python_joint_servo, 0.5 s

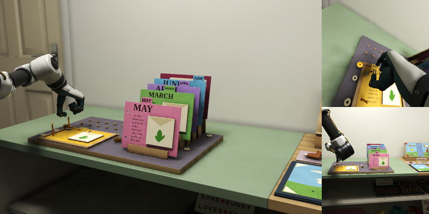R joints -18 29 111 5 -61 47, 365 -382 75, 3 9 -100, 86 -50 -2, 15, tips 17 26 107, 17 69 108, 6 43 74, -10 40 66, -22 39 59. Torso joints 432. Base. Camera -805 -974 400, 95 20 -23, 21 -98 -1
arm.servo_j([-0.308, 0.497, 1.941, 0.092, -1.067, 0.826])
arm.gripper.move(0.015)
arm.move_thumb(0.017, 0.026, 0.107)
arm.move_index(0.017, 0.069, 0.108)
arm.move_middle(0.006, 0.043, 0.074)
arm.move_ring(-0.010, 0.040, 0.066)
arm.move_little(-0.022, 0.039, 0.059)
torso.move(0.432)
base.move(0.000, 0.000, 0.000)

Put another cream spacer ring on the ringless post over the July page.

arm.servo_j([-0.311, 0.717, 1.724, 0.148, -0.970, 0.870])
arm.gripper.move(0.016)
arm.move_thumb(0.017, 0.025, 0.107)
arm.move_index(0.017, 0.069, 0.107)
arm.move_middle(0.006, 0.043, 0.073)
arm.move_little(-0.021, 0.039, 0.060)
